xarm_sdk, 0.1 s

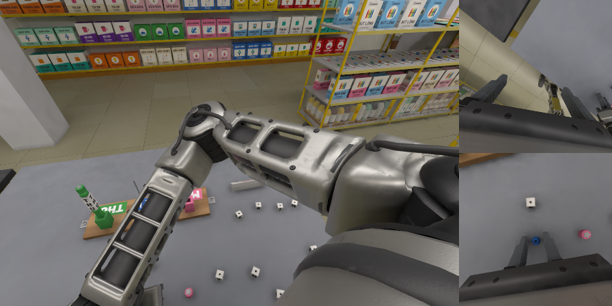R 296 16 16, 31 -14 -94, -40 -92 0, 31. L 385 371 202, 0 0 -100, 0 -100 0, 110. Base. Camera 106 -53 501, 59 -48 -65, -63 -78 0
right.set_servo_cartesian([296.4, 16.2, 16.1, -179.9, -20.0, -23.8])
right.set_gripper_position(237)
left.set_servo_cartesian([384.9, 371.1, 202.0, 180.0, 0.0, 0.1])
left.set_gripper_position(850)
base.move(0.0, 0.0, 0.0)

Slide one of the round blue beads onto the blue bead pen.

right.set_servo_cartesian([296.5, 16.0, 16.2, -179.9, -20.0, -23.8])
right.set_gripper_position(0)
left.set_servo_cartesian([384.8, 371.0, 202.1, 180.0, 0.0, 0.1])
